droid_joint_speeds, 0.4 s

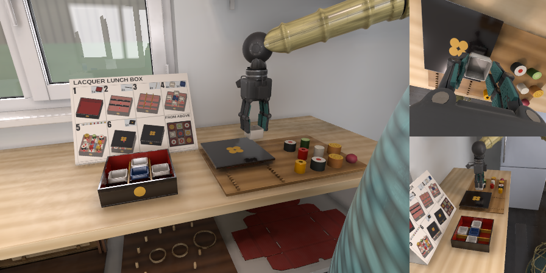R joints 124 24 61 101 -61 -73 57, 710 0 119, 0 -1 -100, 14 -99 1, 49. Torso joints 525. Base. Camera 29 233 356, 93 -10 -36, -11 -99 -3

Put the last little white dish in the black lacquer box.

[0.00, -0.34, 0.12, -0.01, 0.08, 0.07, 0.31, 0.61, 0.002, 0.000, 0.000, 0.000]
